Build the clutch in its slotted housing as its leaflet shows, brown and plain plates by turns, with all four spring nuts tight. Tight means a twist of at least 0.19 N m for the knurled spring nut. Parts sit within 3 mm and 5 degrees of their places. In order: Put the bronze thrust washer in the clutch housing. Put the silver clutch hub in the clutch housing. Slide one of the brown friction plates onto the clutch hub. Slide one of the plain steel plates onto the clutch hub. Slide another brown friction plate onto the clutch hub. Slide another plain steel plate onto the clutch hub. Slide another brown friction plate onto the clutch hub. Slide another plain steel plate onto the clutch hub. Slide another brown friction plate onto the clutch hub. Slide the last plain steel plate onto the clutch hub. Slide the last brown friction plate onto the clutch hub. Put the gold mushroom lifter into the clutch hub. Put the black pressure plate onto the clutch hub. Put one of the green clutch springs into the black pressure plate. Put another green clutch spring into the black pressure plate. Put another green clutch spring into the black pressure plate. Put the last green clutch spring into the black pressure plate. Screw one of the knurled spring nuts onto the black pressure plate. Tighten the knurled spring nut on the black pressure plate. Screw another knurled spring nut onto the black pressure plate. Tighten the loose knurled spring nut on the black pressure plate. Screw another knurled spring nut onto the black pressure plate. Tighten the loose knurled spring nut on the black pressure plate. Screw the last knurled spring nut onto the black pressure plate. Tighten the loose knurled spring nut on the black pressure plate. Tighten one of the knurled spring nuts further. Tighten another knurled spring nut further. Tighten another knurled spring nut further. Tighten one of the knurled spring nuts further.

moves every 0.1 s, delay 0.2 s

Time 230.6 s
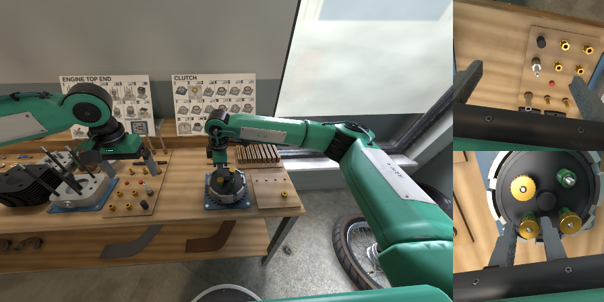C541 R493614351500600500509500400030e585564333 L431587324500600500400500495109e352537275

R521483494501487500500
R539489491500476500500
R549495489499464500500
R550498488499455500500
R550499488499452500500
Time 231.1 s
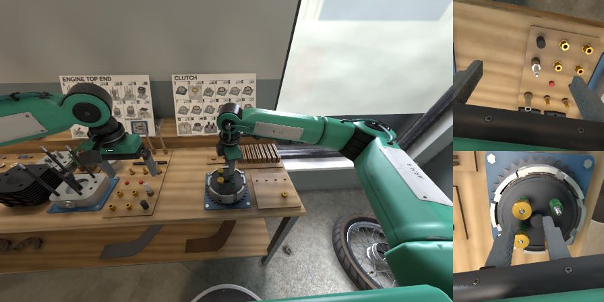C541 R507608347500600501543501410036e599561329 L431587324500600500400500495109e352537276

R550499488500452499500
R550500488500451499500
R549500488499451500500
R549499489499451500500e541497468
R549500489500451500500
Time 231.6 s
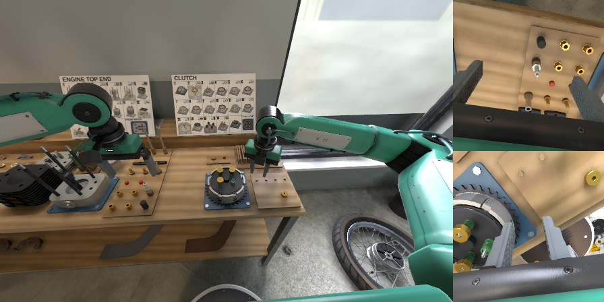C541 R534608341500600500598500479036e624562315 L431587324500600500400500495109e351537276

R547506489500452500500
R542514489500452499500
R527525493500451499500
R512534497500452500500e507511489
R504532499500459500500e501509496
